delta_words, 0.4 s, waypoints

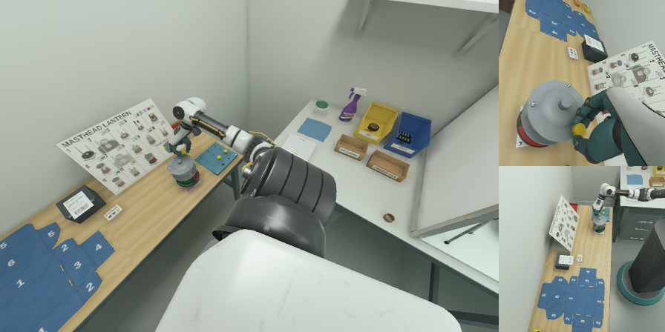R -299 581 497, 1 100 0, -93 1 -37, 12, tips 12 34 123, 25 60 124, 8 62 124, -10 40 63, -21 40 57. Base. Head -69 54. Camera 1553, 0 81 59, 100 0 0

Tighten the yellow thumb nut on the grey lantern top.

R left 2 up 2 near 4 cw 44 close 12t510537481i495481492m497480491r500500496l500500497 B500500500 E500500
